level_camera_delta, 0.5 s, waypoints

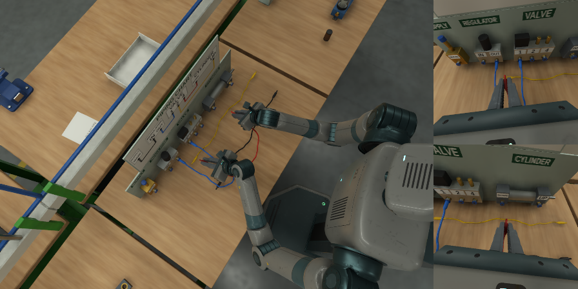R 36 1346 577, -48 77 41, 64 0 77, 10. L -108 1342 346, -62 72 31, 45 0 89, 10. Base. Camera 1467, -4 95 30, 100 4 0

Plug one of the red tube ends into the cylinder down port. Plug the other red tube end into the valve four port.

R438548532500487500496 L471520578501513500495 B500500500
